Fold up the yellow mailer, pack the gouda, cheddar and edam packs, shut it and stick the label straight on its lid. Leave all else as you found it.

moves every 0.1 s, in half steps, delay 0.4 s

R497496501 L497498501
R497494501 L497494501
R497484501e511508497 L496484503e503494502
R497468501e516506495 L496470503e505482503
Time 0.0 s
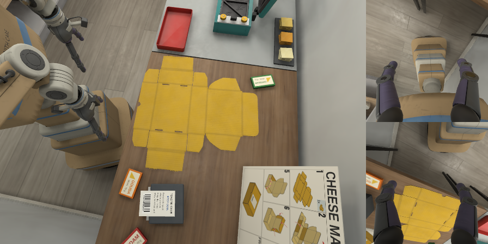C571 R422649306500600500477500597126t500426646i500574647e410560257 L396641370500600500522500403126t500575646i500426647e380555420

R497456501e515494497 L497458501e504470500
R496448503e512484500 L497448501e503462499
R496442503e509478500 L497442501e500458500
R497446501e506474501 L498446503e500460500
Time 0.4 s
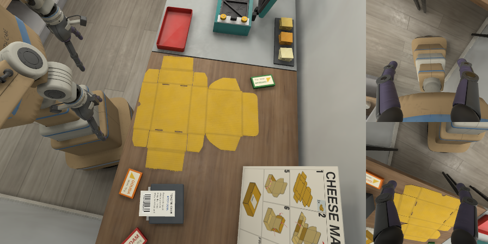C571 R422647306500600500477500597126t500426646i500574647e410561256 L396638370500600500522500403126t500575646i500426647e380555421

R497454501e506474501 L496454503e501464498
R499456502e505470503 L497458501e501464498
R498456503e503464504 L497456501e501462498
R496456503e501460503 L497456501e503462499
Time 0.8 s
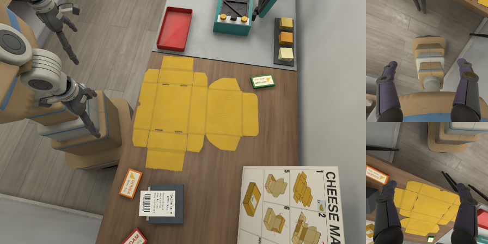C571 R422636306500600500477500597126t500426646i500574647e412557255 L396628370500600500522500403126t500575646i500426647e380547421

R496454503e501458503 L496454503e503462499
R497452501e499458502 L496454503e503462499
R497454501e499458502 L496456503e503464499
R497458501e501460503 L497458501e503466499
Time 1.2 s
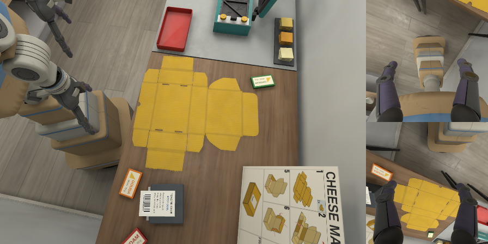C571 R422627306500600500477500597126t500426646i500574647e413551255 L396619370500600500522500403126t500575646i500426647e380539421

R496458503e501460503 L497458501e503466499
R496464503e503464504 L497464501e505470498
R497476501e503474502 L496476503e509480500
R497488501 Le506492501
